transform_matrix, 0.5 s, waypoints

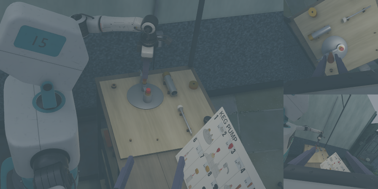R 318 -332 1323, 48 86 -13, 85 -43 31, 128. L 500 382 983, 0 1 -100, -30 -95 -1, 36. Base. Camera 72 -948 2212, 21 68 -70, 97 -25 6
right matrix: -0.209 0.849 0.485 0.318 0.259 -0.430 0.865 -0.332 0.943 0.307 -0.130 1.323; gripper: 0.128
left matrix: 0.952 -0.305 -0.004 0.500 -0.305 -0.952 0.007 0.382 -0.006 -0.006 -1.000 0.983; gripper: 0.036
base: 0.000 0.000 0.000

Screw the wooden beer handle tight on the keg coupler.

left matrix: 0.647 0.763 -0.006 0.499 0.763 -0.647 0.001 0.382 -0.003 -0.006 -1.000 0.983
